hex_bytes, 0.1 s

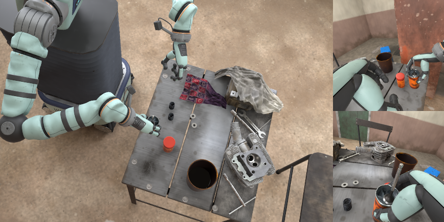R 22 1077 390, 34 86 37, 71 2 -70, 31, tips 14 17 104, 18 59 105, 4 61 105. L 66 964 523, -46 83 -31, -54 1 84, 17, tips 14 -19 91, 14 -60 92, 5 -37 62. Camera 1198, 6 92 38, 100 -6 0

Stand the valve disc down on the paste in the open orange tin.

7658A278E7CF7FE843CCA800800800800800800800800800800800800800800800CB0800800800800800800800800800
